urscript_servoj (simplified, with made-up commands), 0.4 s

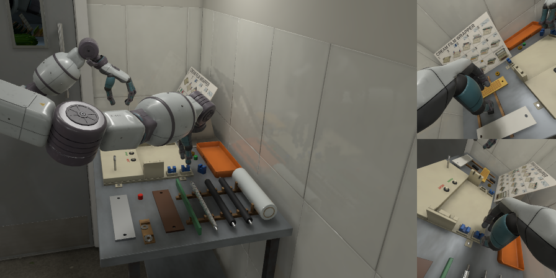R joints 83 16 -72 59 91 -62 -54, 828 58 879, 3 -3 -100, 7 100 -3, 24, tips 21 36 154, 34 80 155, 9 81 154. L joints 27 33 16 114 35 -92 1, 623 474 971, 0 0 -100, -100 -1 0, 41, tips 21 -28 153, 33 -89 154, 9 -89 154. Torso joints 517. Base. Camera 523 -1140 1476, 28 88 -39, 96 -28 5
right: servoj([1.4518, 0.2761, -1.2517, 1.0236, 1.5914, -1.0858, -0.9497])
right: rq_move(203)
right: set_thumb([0.021, 0.036, 0.154])
right: set_index([0.034, 0.080, 0.155])
right: set_middle([0.009, 0.081, 0.154])
left: servoj([0.4757, 0.5710, 0.2751, 1.9965, 0.6184, -1.5979, 0.0242])
left: rq_move(168)
left: set_thumb([0.021, -0.028, 0.153])
left: set_index([0.033, -0.089, 0.154])
left: set_middle([0.009, -0.089, 0.154])
set_torso([0.517])
set_base([0.000, 0.000, 0.0000])

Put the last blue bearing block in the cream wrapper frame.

right: servoj([1.4370, 0.3520, -1.2776, 1.1596, 1.4675, -0.8978, -0.6033])
right: rq_move(207)
right: set_index([0.034, 0.079, 0.154])
right: set_middle([0.009, 0.080, 0.154])
left: servoj([0.4746, 0.5707, 0.2754, 1.9969, 0.6183, -1.5974, 0.0240])
left: set_thumb([0.021, -0.027, 0.153])
left: set_index([0.033, -0.088, 0.154])
set_base([0.000, 0.000, 0.0003])
